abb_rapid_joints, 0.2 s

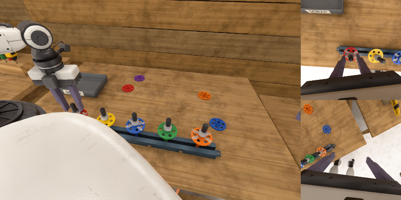R joints 117 15 -98 71 -65 98 -124, 503 -70 293, 0 0 -100, 0 -100 0, 128. L joints 74 135 -76 126 100 -85 -138, 150 535 142, 0 0 -100, 76 -65 0, 44. Torso joints 338. Base. Head 49 42. Camera 125 63 514, 49 56 -67, 75 -66 0
T_ROB_R: MoveAbsJ [117.4,15.3,-97.9,71.0,-64.9,98.2,-124.3], vmax, fine, tool0;
T_ROB_R: g_MoveTo 128.0;
T_ROB_L: MoveAbsJ [74.0,134.6,-76.5,126.0,100.2,-84.8,-137.9], vmax, fine, tool0;
T_ROB_L: g_MoveTo 43.6;
Set_torso [338.1];
Set_base [0.0,0.0,0.0];
Set_head [49.0,42.0];

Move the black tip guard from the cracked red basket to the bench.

T_ROB_L: MoveAbsJ [73.7,134.4,-76.2,126.2,99.9,-85.0,-137.4], vmax, fine, tool0;
T_ROB_L: g_MoveTo 3.6;
